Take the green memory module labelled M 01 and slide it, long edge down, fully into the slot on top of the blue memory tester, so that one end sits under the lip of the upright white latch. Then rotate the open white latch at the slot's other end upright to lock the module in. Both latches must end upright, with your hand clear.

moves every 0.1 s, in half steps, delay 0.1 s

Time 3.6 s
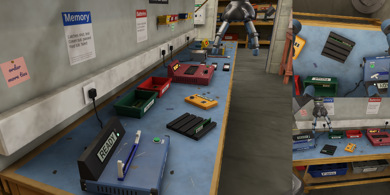C522 R575535438500600500411500455150t500414647i586500647m500586647r414500647e626509371

hold
R494500501t500506500i494500500m500494500r506500500
R481500503t500512500i489500500m500489500r511500500
R479500503i489500500m500489500r511500500
R485500501t500509499i490500499m500490499r510500499
Rt500506500i489500500m500489500r511500500
Rt500506500i489500500m500489500r511500500
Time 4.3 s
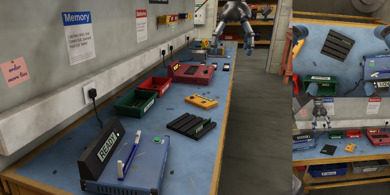C522 R572535438500600500411500455131t500426647i573500647m500573647r427500647e624509372

Rt500505500i488500500m500488500r512500500
Rt500506500i489500500m500489500r511500500
Rt500507500i489500500m500489500r511500500
Rt500508500i488500500m500488500r512500500
R500498500t500509500i488500500m500488500r512500500
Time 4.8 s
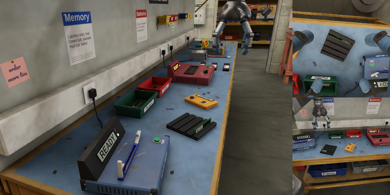C522 R572535438500600500411500455106t500436647i557500647m500557647r443500647e624509372

R501494497503498501500t500509500i488500500m500488500r512500500
R501490497504496500500t500509500i488500500m500488500r512500500
R502488495504494500500t500509500i488500500m500488500r512500500
R502486495504492500500t500512500i487500500m500487500r513500500
R505482493507492501500t500512500i487500500m500487500r513500500
